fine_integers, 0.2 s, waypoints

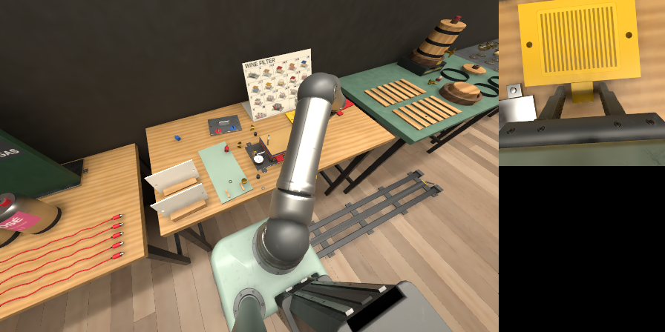R 515 -499 18, 41 -3 -91, -8 -100 0, 52. Base. Camera -3 121 676, 51 -23 -83, -41 -91 0
51473,-49912,1760,30545,-1217,6494,5220,0,0,0

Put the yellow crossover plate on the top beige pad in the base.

51468,-50018,1583,30619,-1324,6476,2120,-1,42,0
